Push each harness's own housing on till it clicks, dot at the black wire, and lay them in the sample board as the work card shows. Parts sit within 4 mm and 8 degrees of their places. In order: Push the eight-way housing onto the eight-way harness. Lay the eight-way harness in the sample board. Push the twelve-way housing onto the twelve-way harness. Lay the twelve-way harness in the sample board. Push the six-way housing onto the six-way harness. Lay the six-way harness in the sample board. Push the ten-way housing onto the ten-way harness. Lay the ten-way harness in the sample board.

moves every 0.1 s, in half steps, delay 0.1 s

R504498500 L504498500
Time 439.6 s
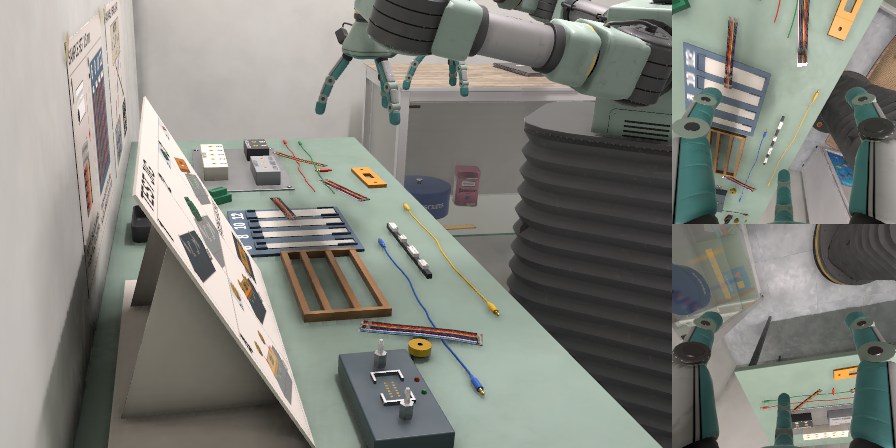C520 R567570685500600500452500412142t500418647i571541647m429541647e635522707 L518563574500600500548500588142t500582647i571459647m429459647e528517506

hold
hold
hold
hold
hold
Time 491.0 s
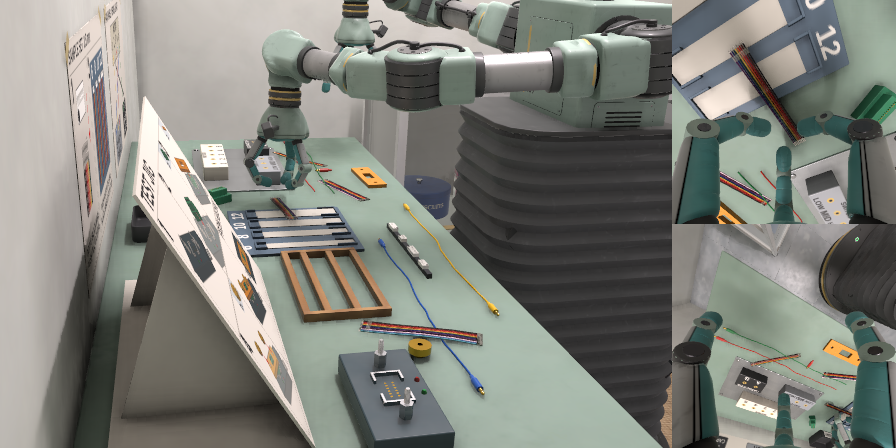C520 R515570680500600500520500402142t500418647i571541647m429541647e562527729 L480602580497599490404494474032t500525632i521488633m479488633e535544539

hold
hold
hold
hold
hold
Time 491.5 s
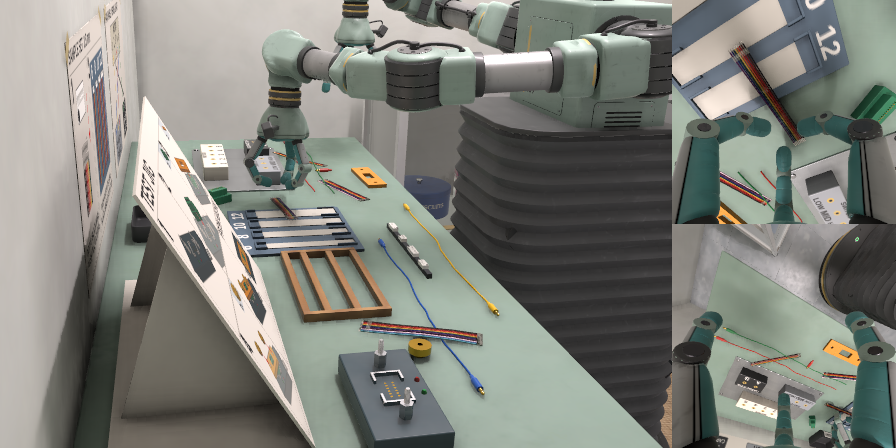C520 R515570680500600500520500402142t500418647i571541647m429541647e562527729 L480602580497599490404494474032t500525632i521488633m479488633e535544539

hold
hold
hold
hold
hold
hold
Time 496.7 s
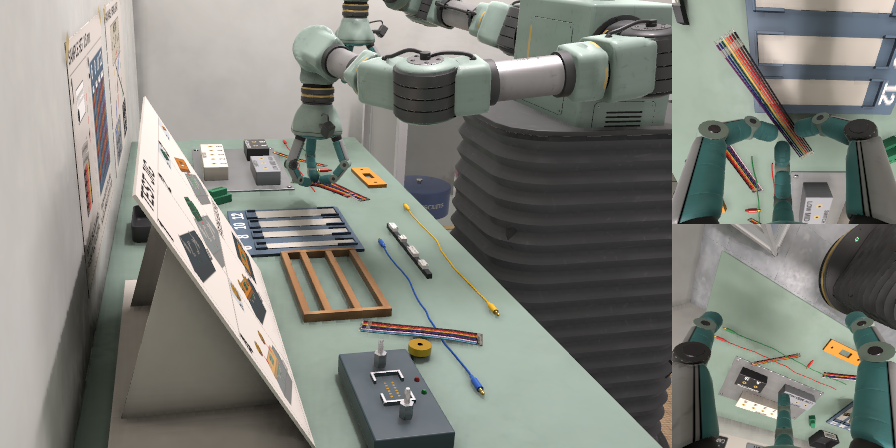C520 R515570680500600500520500402142t500418647i571541647m429541647e562527729 L497600576500600494431495428019t500521633i513492631m488491631e537546522

L583506479504412501500
L582512480504412501500e521534450
L579520481505414504500e524542453
L572528483505418504500e523538457
L562536485503428502500e523542465
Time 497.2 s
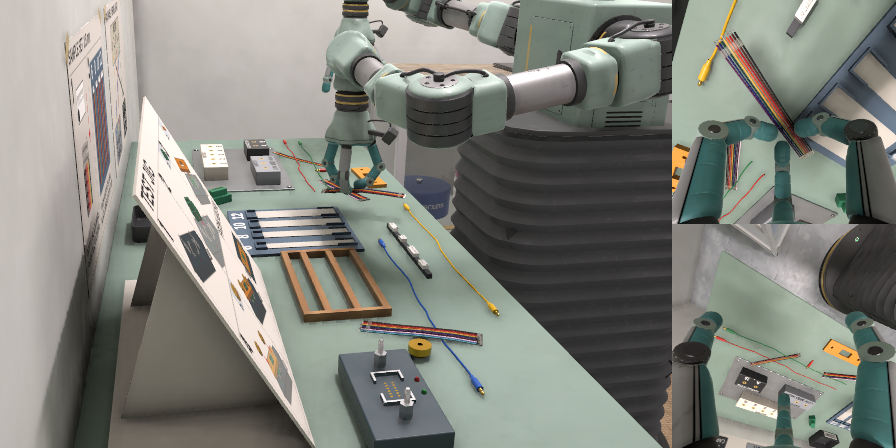C520 R515570680500600500520500402142t500418647i571541647m429541647e562527729 L515602573501600498489498401019t500521633i513492631m488491631e543553509

L550538488503440502500
L540536491502460501500
L531532494
L522526495500490500500
L515520497
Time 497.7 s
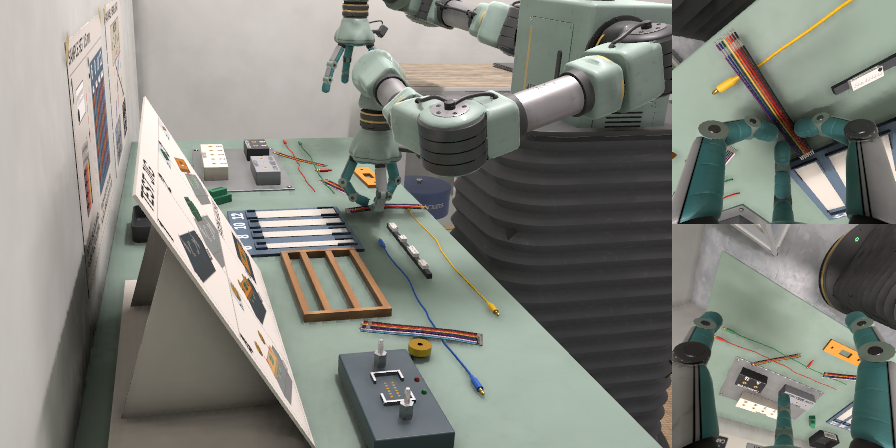C520 R515570680500600500520500402142t500418647i571541647m429541647e562528729 L523609571500600500521500402019t500521633i513492631m488491631e546560506

hold
hold
hold
Li500502500m499504500
hold
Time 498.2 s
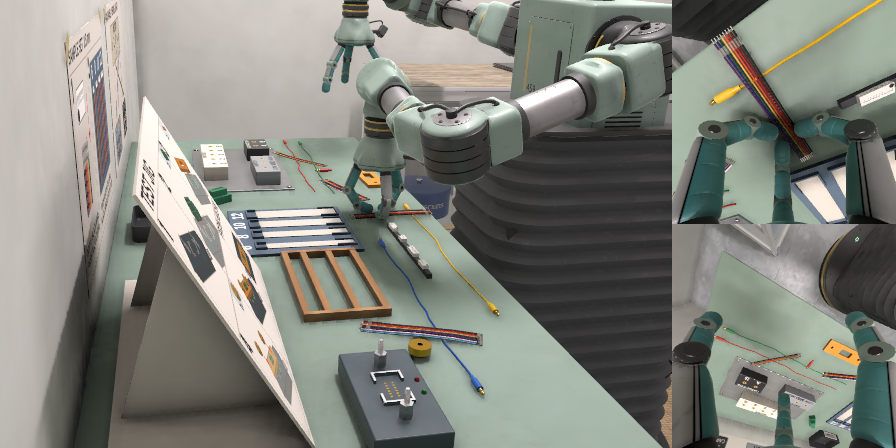C520 R515570680500600500520500402142t500418647i571541647m429541647e562528729 L524612571500600499522499403019t500521633i513491631m488491631e547562505

L502498497
hold
Lt500496497m499503499
Lt500499499i500501500m500501500
L502498497503500500500t500501500i501500500m499500500
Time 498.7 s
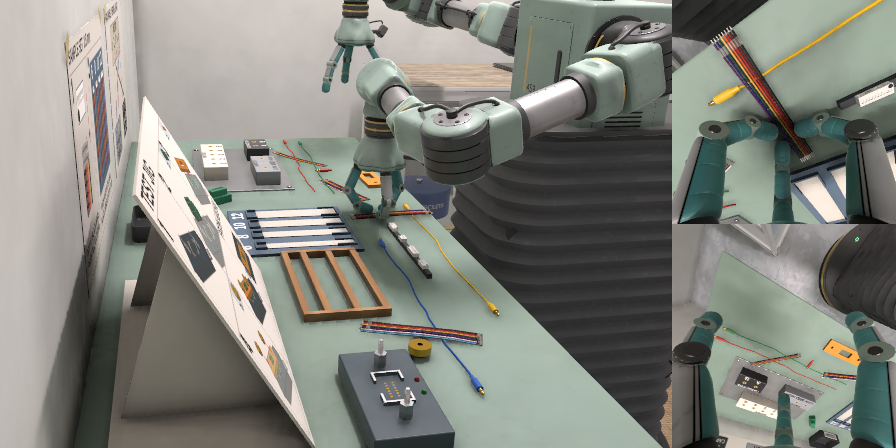C520 R515570680500600500520500402142t500418647i571541647m429541647e562528729 L524612571500600499522499403019t500521633i513491632m488491631e547562505

L503494500t500502500i502499500m498499500
L503488500t500504500i503498500m496498500
L503482500t500506500i507496500m492496500
L501480498i508496501m491496501
Lt500502500i507497501
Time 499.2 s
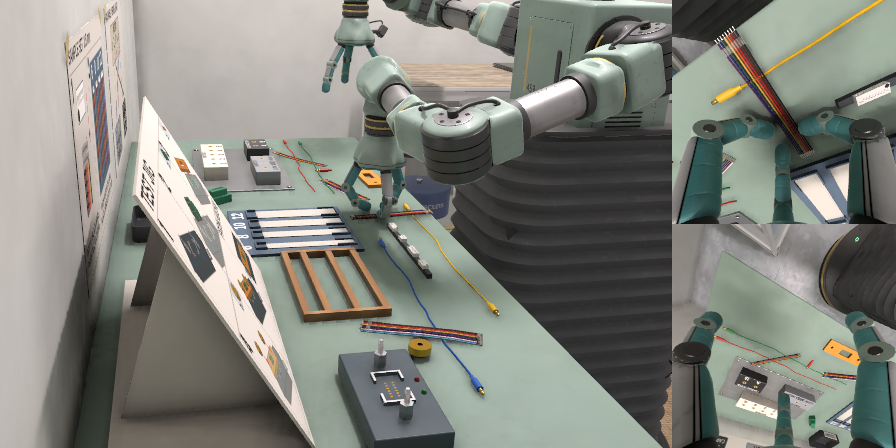C520 R515570680500600500520500402142t500418647i571541647m429541647e562528729 L524610571500600500522500403030t500527633i518489632m482488631e547562505

Lm496499501
hold
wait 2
L507502498497500500500
L510508497496500499500
L511512499494500501500
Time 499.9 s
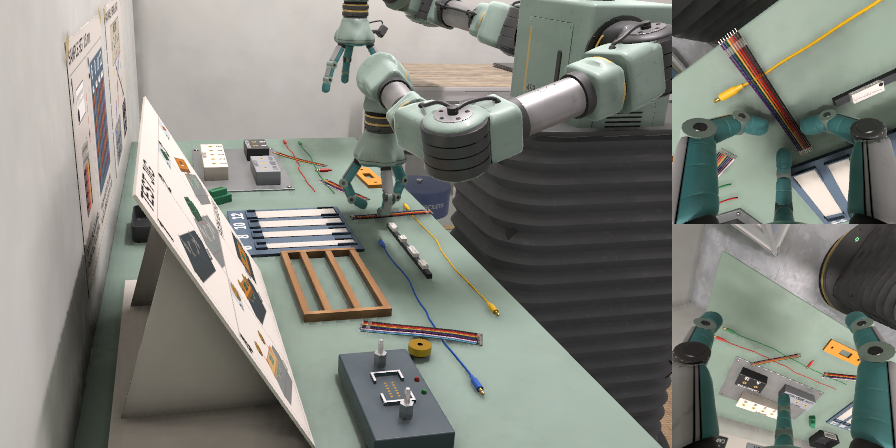C520 R515570680500600500520500402142t500418647i571541647m429541647e562528729 L525610571500600499522499403038t500528633i523487633m477487633e547561505

L510514500
L508512499497500500500
L504510498
hold
hold
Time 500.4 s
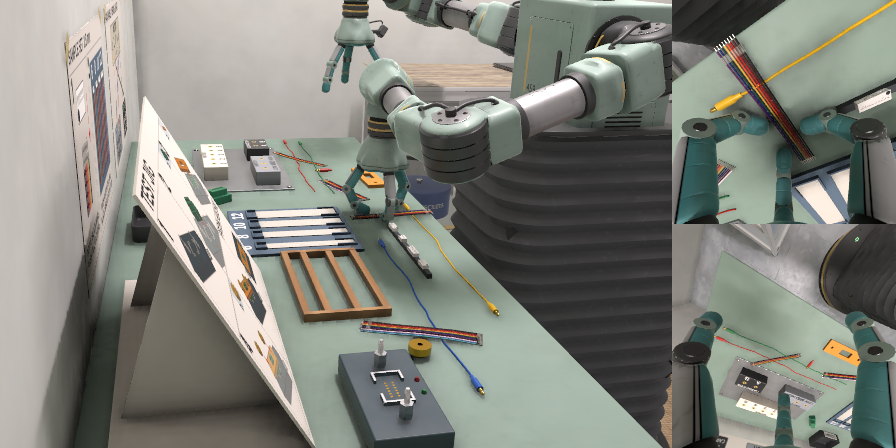C520 R515570680500600500520500402142t500418647i571541647m429541647e562528729 L526612571500600497522497403038t500528633i523487632m477487632e547561505

Lm499500500
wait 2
Li501499501
Lt500495500i497501501m503502501
L502500497500498500500t500487500i490505501m510506501
Li490506500
L502502497t500500499i499501499m501501499
Lt500500497i498502497m503502497
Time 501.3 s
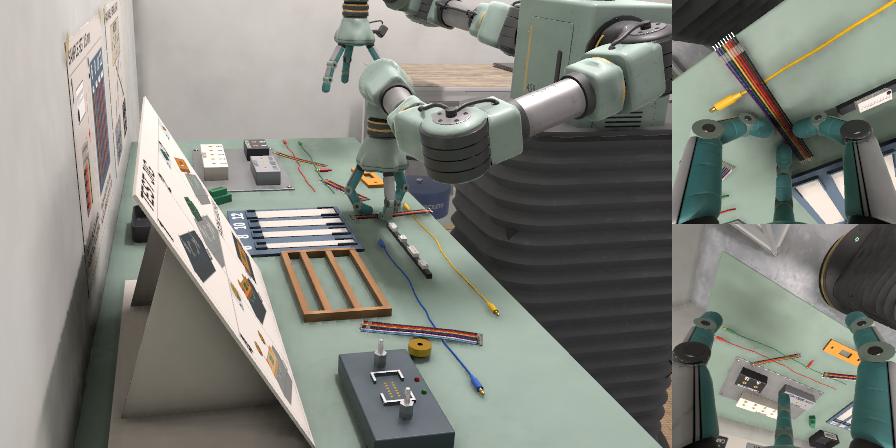C520 R515570680500600500520500402142t500418647i571541647m429541647e562527729 L526612571500600498523498403024t500519634i517489634m483489634e547562505

Lt500499497
Lt500497498i496503498m504503498
Lt500497499
hold
hold
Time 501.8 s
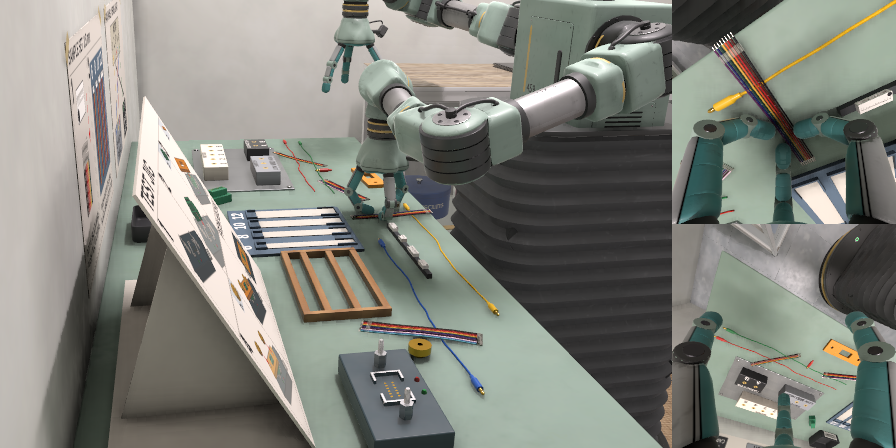C520 R515570680500600500520500402142t500418647i571541647m429541647e562528729 L526612570501600497523497403022t500520632i516490631m485490631e547562505

L503496500
L503490500
L502482497
L505470494
L507446488
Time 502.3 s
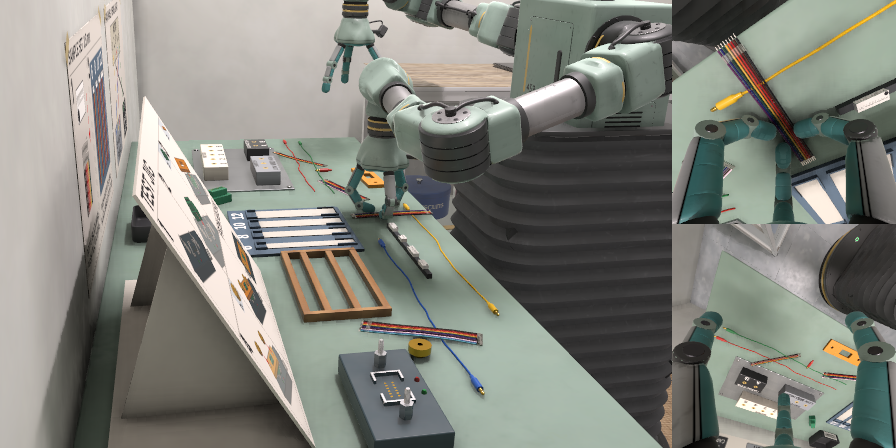C520 R515570680500600500520500402142t500418647i571541647m429541647e562528729 L526611570501600497523497403021t500521632i515491631m486491631e546561505

L513424477499500502500
L527410453
L544414425497502500500
L558434398496502502500
R504496498 L567458382
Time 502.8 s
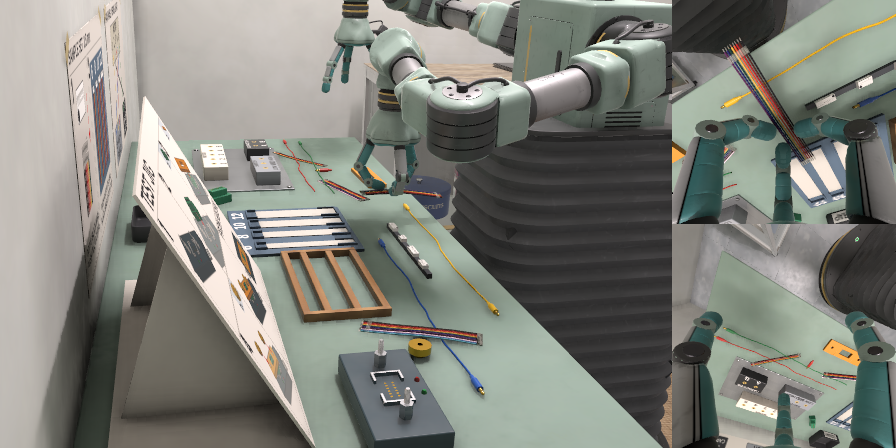C520 R515570680500600500520500402142t500418647i571541647m429541647e562528729 L530597562500600497523497403021t500521633i515491631m486491631e547552499

L572478373496502502500
L573490372
L574498370496502499500
L573508372496500499500
L572524373494502501500
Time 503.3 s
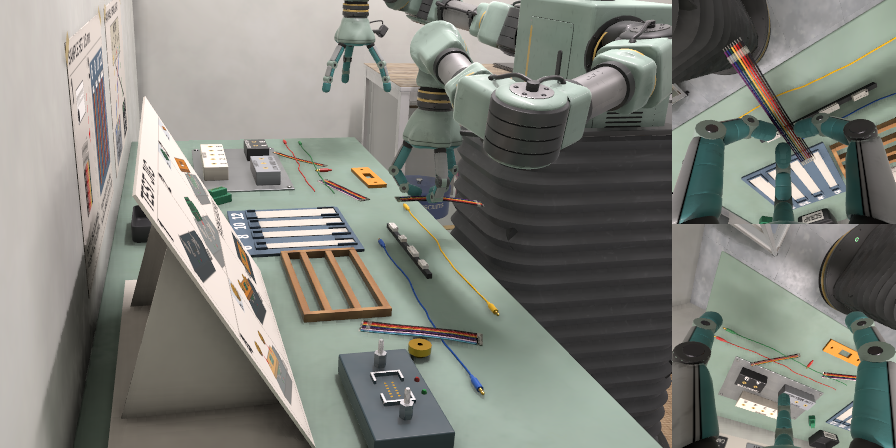C520 R515570680500600500520500402142t500418647i571541647m429541647e563528729 L544594538498600494521495402021t500521633i515491631m486491631e563548477

L568542381
L558560401496502502500
L546572422
L531566448
L520552468
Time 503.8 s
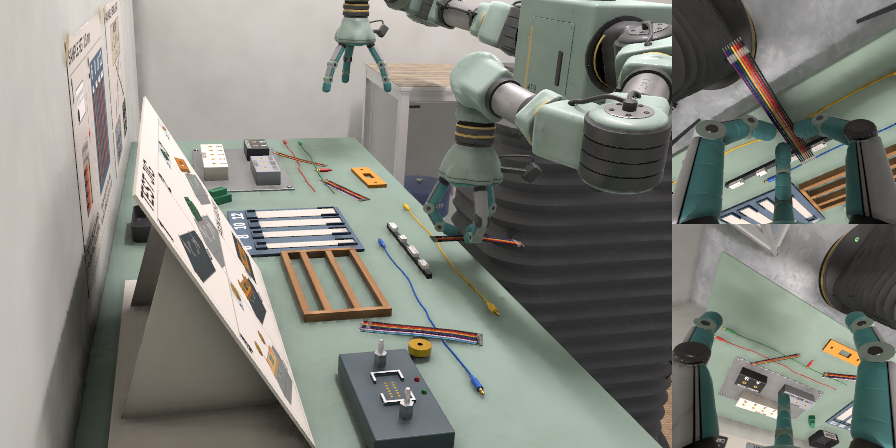C520 R515570680500600500520500402142t500418647i571541647m429541647e563528729 L555604518497600492521493402021t500521633i515491631m486491631e587550461

L511530483
L506514492
L502504497
hold
hold
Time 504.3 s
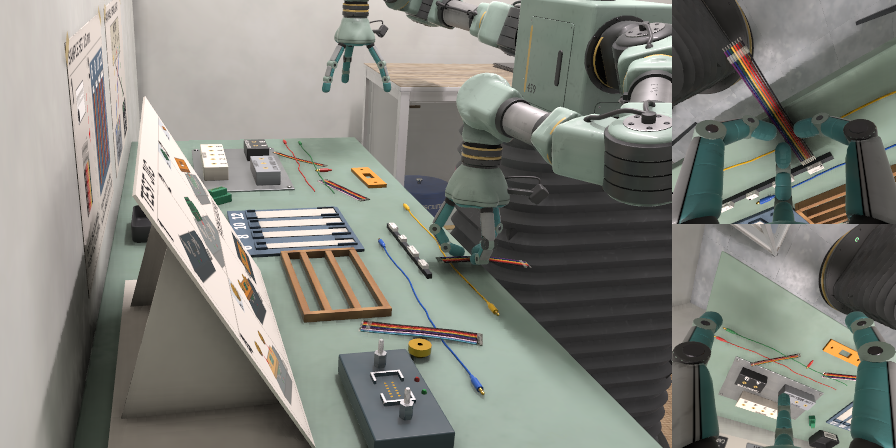C520 R515570680500600500520500402142t500418647i571541647m429541647e563528729 L557609514497600492521493402021t500521633i515491631m486491631e593553458

hold
hold
hold
L502498501
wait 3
L494500498498500499500
L487502497
L482502496497500498500
L484502495
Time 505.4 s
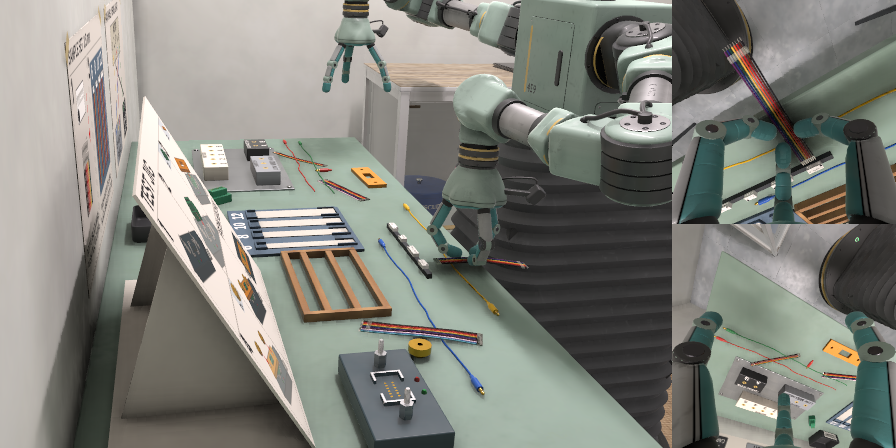C520 R515570680500600500520500402142t500418647i571541647m429541647e563528729 L555610514498600491521492403021t500521633i515491631m486491631e592553459

L487502494496500499500
L490502497
hold
hold
hold
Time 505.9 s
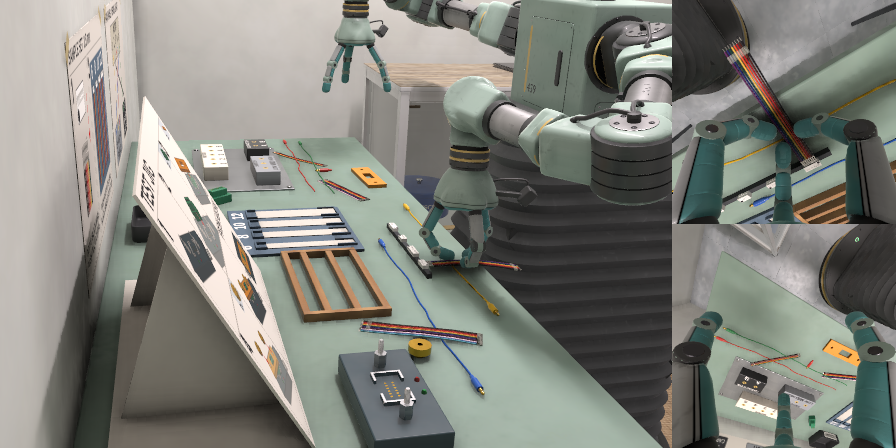C520 R515570680500600500520500402142t500418647i571541647m429541647e563528729 L553610514499599489521490403021t500521633i515491631m486491631e590553460

hold
L501496498
L502496497
hold
hold
L503498500
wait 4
L500498500
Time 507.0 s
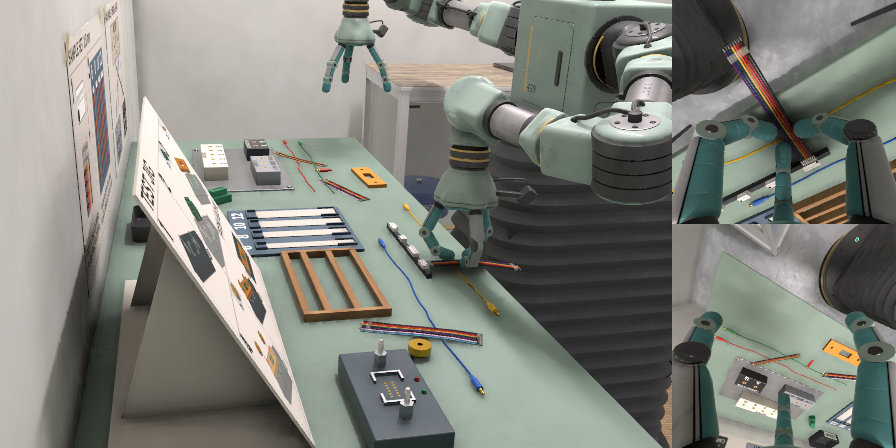C520 R515570680500600500520500402142t500418647i571541647m429541647e563528729 L553610513499599489521490403021t500521633i515491631m486491631e590553460

hold
L498498499500498500500
L498498499
L498498499
L497498500
hold
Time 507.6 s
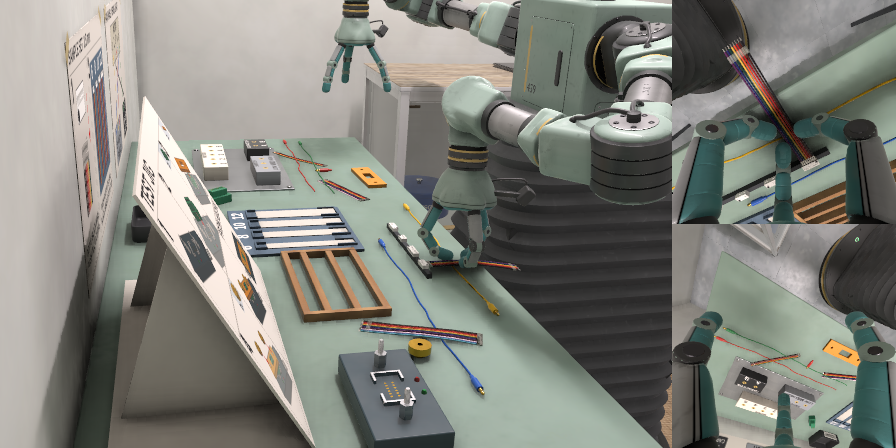C520 R515570680500600500520500402142t500418647i571541647m429541647e563528729 L552610513499599489521490403021t500521633i515491631m486491631e590553460

L498498499
hold
hold
hold
L498498499
L496498499
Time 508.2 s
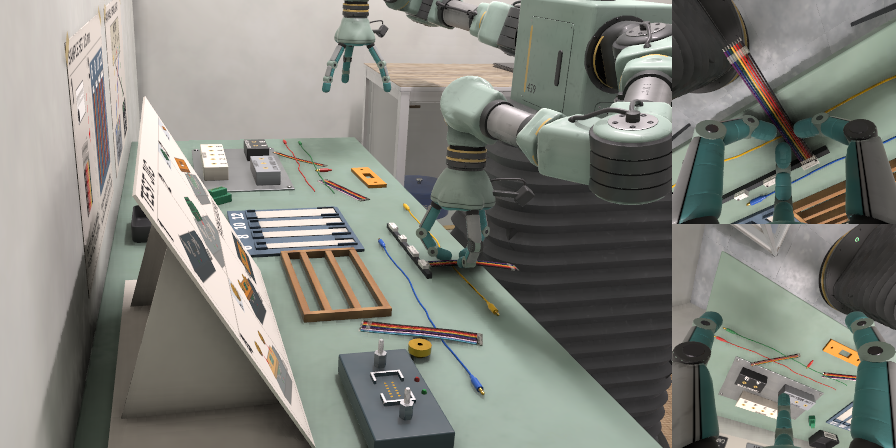C520 R515570680500600500520500402142t500418647i571541647m429541647e563528729 L552610513499599489521490403021t500521633i515491631m486491631e590553460

L494498498
L496498499
hold
L500498500
hold
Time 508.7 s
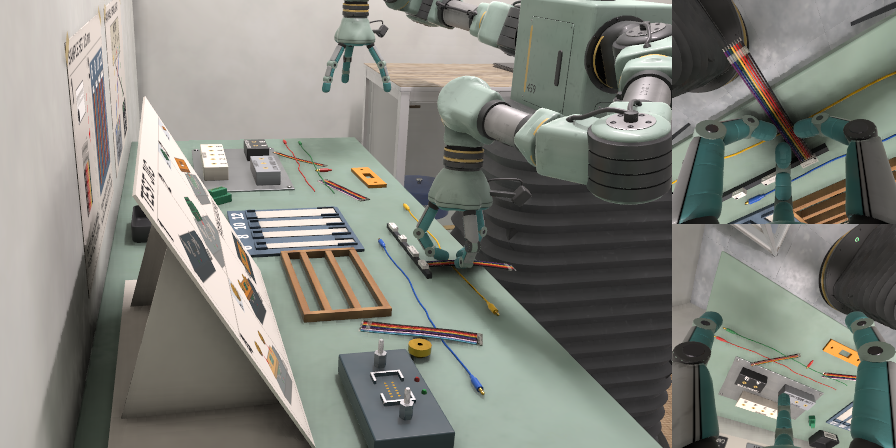C520 R515570680500600500520500402142t500418647i571541647m429541647e563528729 L551610513499599489521490403021t500521633i515491631m486491631e589553460

hold
L502486501499502507500
L501474506497502513500
L498454516496504525500
L492440529495504532500
L477438558496504528500
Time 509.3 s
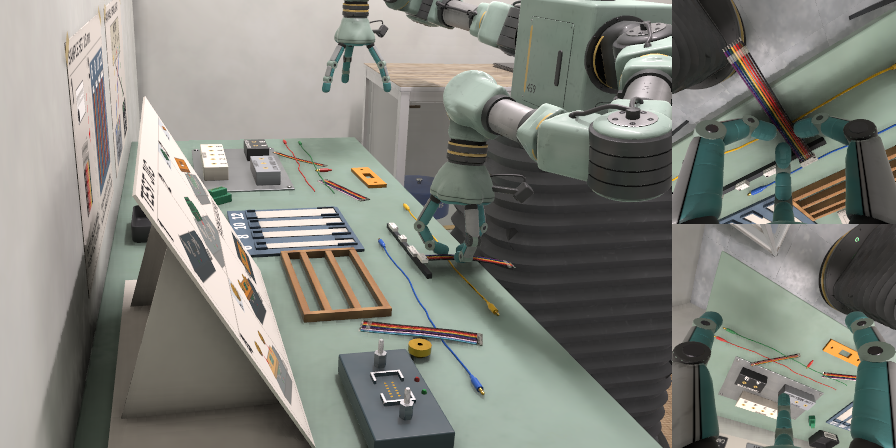C520 R515570680500600500520500402142t500418647i571541647m429541647e563528729 L550606514491599488521490403021t500521633i515491631m486491631e588551460

L463444586
L450460608501500506500e370482581
L446474620e365482597
L445486625504500498500e376490606
L445494628e387496607
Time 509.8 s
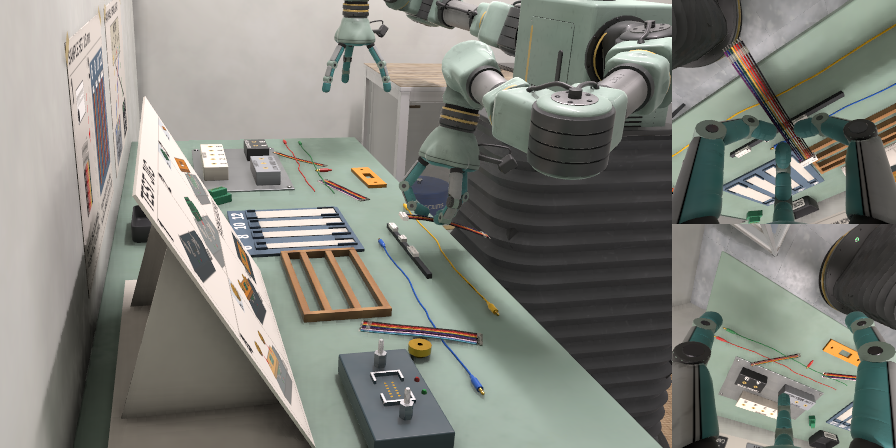C520 R515570680500600500520500402142t500418647i571541647m429541647e563528729 L542598530482597487521491403021t500521633i515491631m486491631e571548470

L448500622e402508611
L450506616503500500500e417512605
L453516605503500500500e433518598
L459526595504500498500e448522589
L465534580504500498500e462520572
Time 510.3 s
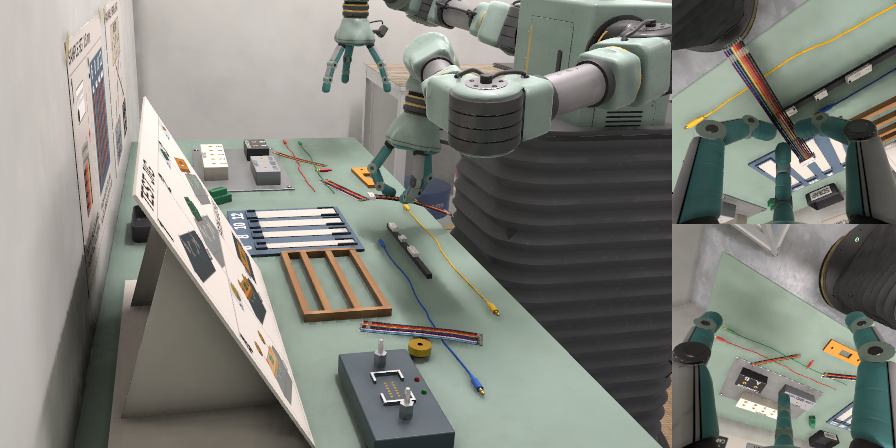C520 R515570680500600500520500402142t500418647i571541647m429541647e563527729 L531598554483598488521492402021t500521633i515491631m486491631e551548491

L471540566505500494500e471520559
L478546551506500487500
L483548538508500481500
L487544526507500478500
L491536518506498479500
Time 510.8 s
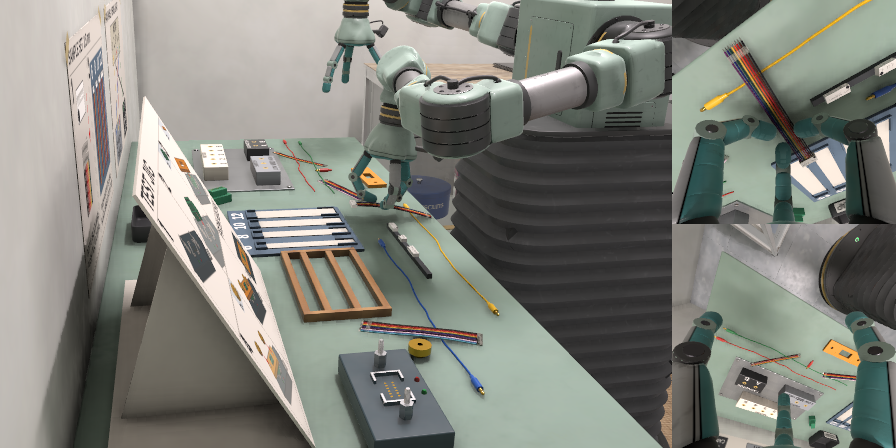C520 R515570680500600500520500402142t500418647i571541647m429541647e563528729 L525607567489599491520493402021t500521633i515491631m486491631e545553503

L493528512505498484500
L495518509504500488500
L499510504
hold
hold
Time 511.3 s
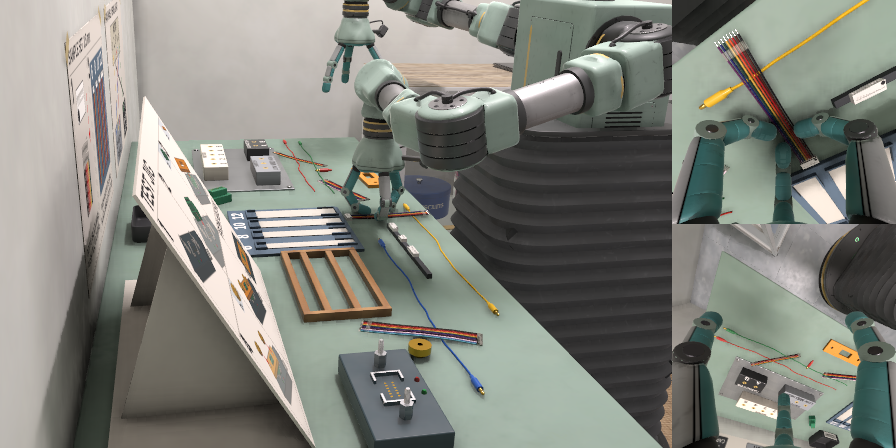C520 R515570680500600500520500402142t500418647i571541647m429541647e563528729 L524612570501600494520494402021t500521632i514491631m486491631e545557506

L503502500500500500500
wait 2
L501504498t500494498i496503498m504503498
L501508498t500492496i494505496m506505496
L501514498
L501516498
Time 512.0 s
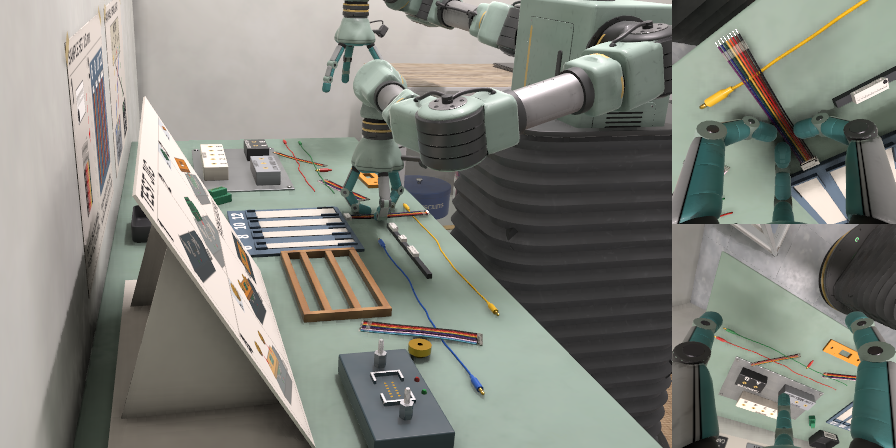C520 R515570680500600500520500402142t500418647i571541647m429541647e563528729 L524613570501600495520494402019t500520632i513490630m487490630e545558506

hold
hold
L501512498
L500512497
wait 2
L497512498
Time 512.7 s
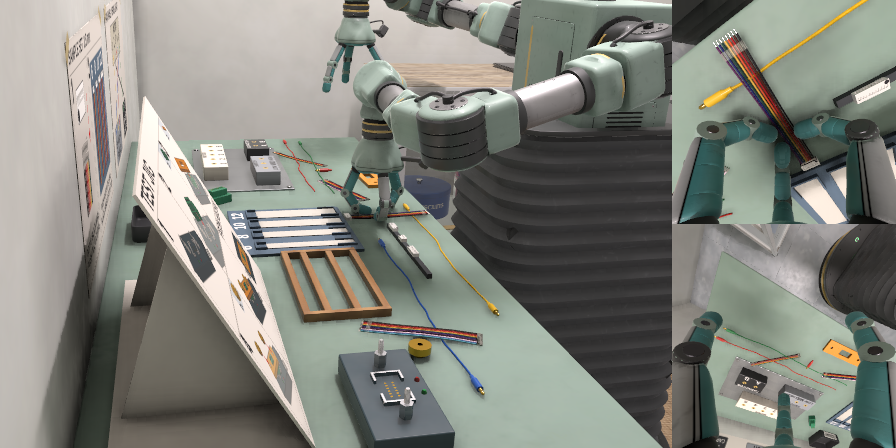C520 R515570680500600500520500402142t500418647i571541647m429541647e562528729 L524613570501600495520494402019t500521631i513491629m488491629e545558506

L494512495
L491512495
L491512495
L491512495
L491512495
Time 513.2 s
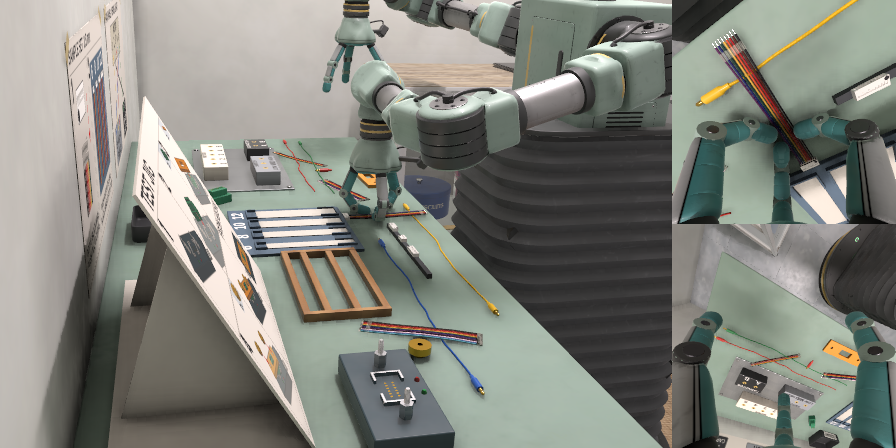C520 R515570680500600500520500402142t500418647i571541647m429541647e562528729 L523613570501600495520494402018t500520631i512490629m489490629e545558507

L489512494
L489512494
hold
hold
hold
L489510494
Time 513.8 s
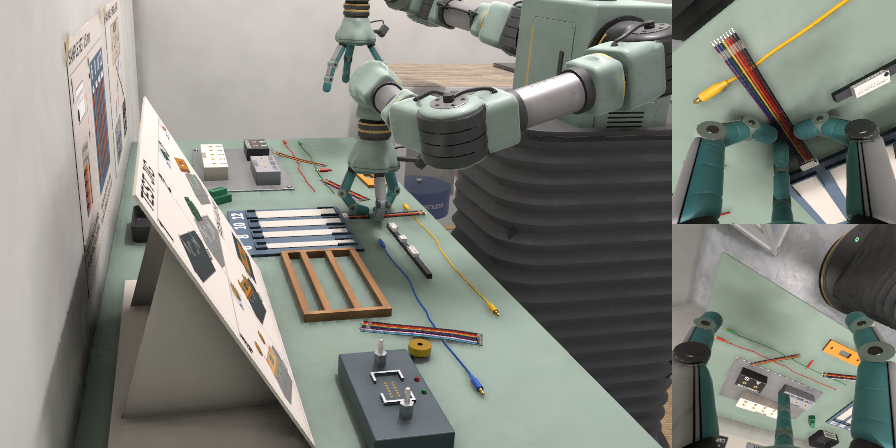C520 R515570680500600500520500402142t500418647i571541647m429541647e562528729 L522613570502600495520494402018t500520631i513490629m490490629e545558507

hold
L488510493
Lt500494499i497504499m500505499
L489510494t500497500i501502501m496503501
hold
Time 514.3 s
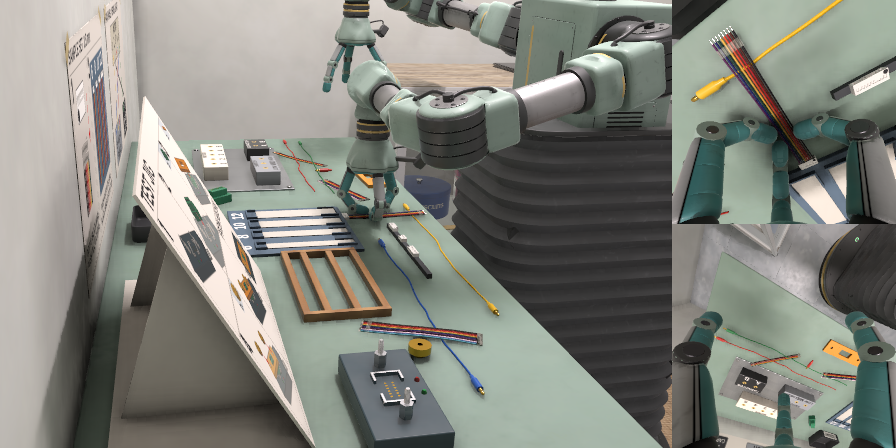C520 R515570680500600500520500402142t500418647i571541647m429541647e562528729 L522613570502600494520494402017t500520631i513490629m491490629e545557507

hold
hold
hold
L501504496
L507498498m497501501
L507496498t500499501i502501502m495500502
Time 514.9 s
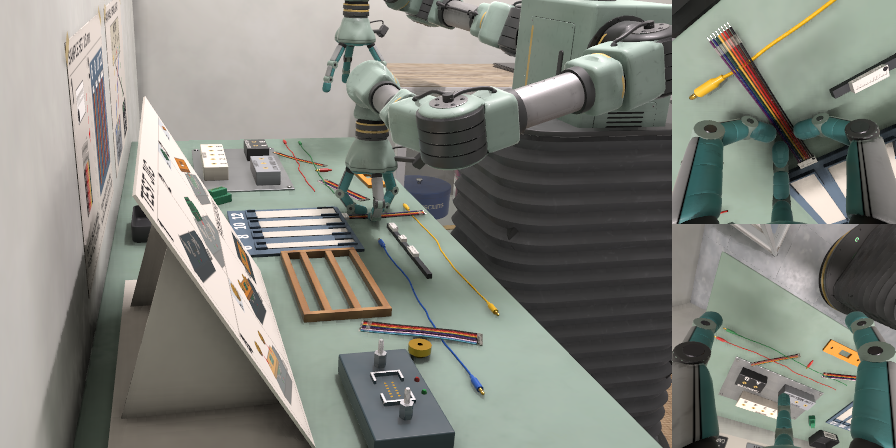C520 R515570680500600500520500402142t500418647i571541647m429541647e562528729 L521613570501600495520495402019t500520631i514490629m490490629e545557507

Lt500504501i506498502m491498502
Lt500507502i509497503m488496503
Lt500507501i509496502m489497502
Lt500504501i508496503m491497503
Li506497502m493498502
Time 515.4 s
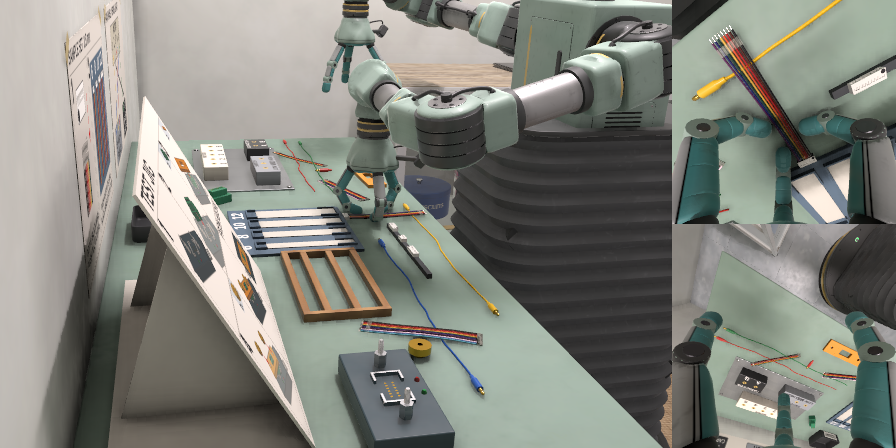C520 R515570680500600500520500402142t500418647i571541647m429541647e562528729 L522612570501600495520495402035t500527633i521488631m479487631e545557506

Li506497502m494498502
Lm495498502
Li504498502
L504502498i503498503m496498503
L508500499502500501500m497498503
L511496499504500501500i503499503
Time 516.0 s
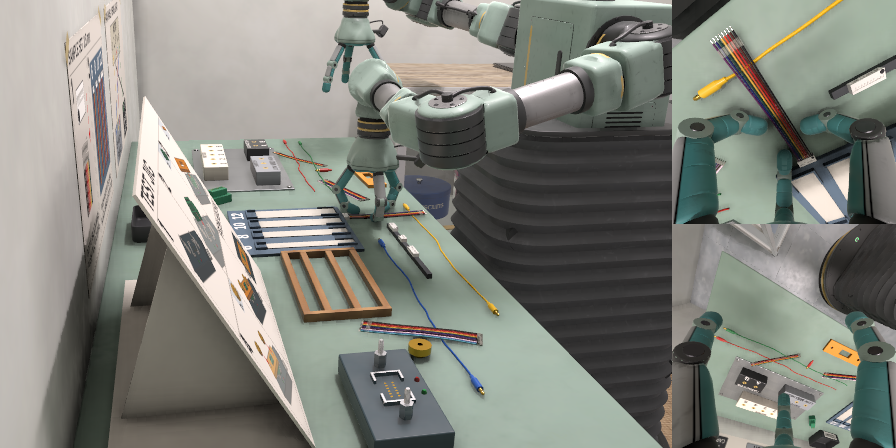C520 R515570680500600500520500402142t500418647i571541647m429541647e563528729 L522612570501600495520495402040t500528633i524486632m475486632e545557506

L511498499
Lm499498502
Li501500501m501499501
hold
Lm502499500
Li500500501m502500500
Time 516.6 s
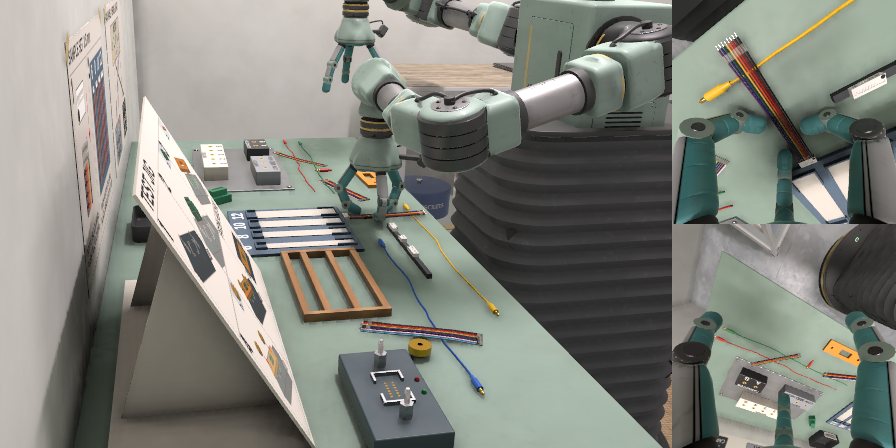C520 R515570680500600500520500402142t500418647i571541647m429541647e563528729 L523612570500600497520497402042t500528633i525486634m474485634e545558505

Li500501500m502500500
L504502498m502500500
L502504497500502500500m502500500
L502506497i499500500
L502506497t500496500i496502500m505502500
L502506497t500488500i489506500m511507500
Lt500488500i489506500
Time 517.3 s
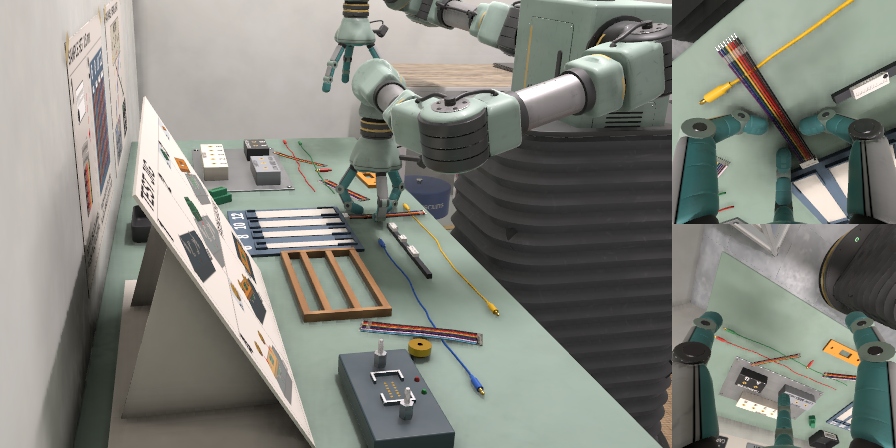C520 R515570680500600500520500402142t500418647i571541647m429541647e563528729 L523612570500600498519498402035t500525633i523487633m479487633e546558505

Lt500491499i494503500m504503500
Lt500503499i495503500m504503500
Lt500501498i497503498m503503498
Lt500499497i495504496m506504496
Lm504503497
